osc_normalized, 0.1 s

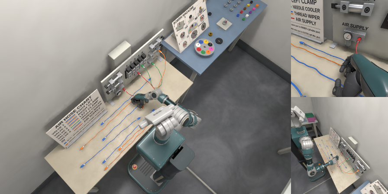R 401 -189 33, -8 53 -85, 99 13 -1, 10, tips 18 29 106, 18 64 108, 6 43 74, -10 41 66, -22 39 60. Base. Camera -30 269 1702, 23 -31 -92, -73 -68 4

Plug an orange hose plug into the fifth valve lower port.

[-0.069, -0.027, 0.015, -0.007, -0.004, 0.000, 0.80, 0.000, 0.000, 0.000, 0.000, 0.000, 0.000, 0.000, 0.000, 0.000, 0.000, 0.000, 0.000, 0.000, 0.000, 0.000, 0.000, 0.000, 0.000]
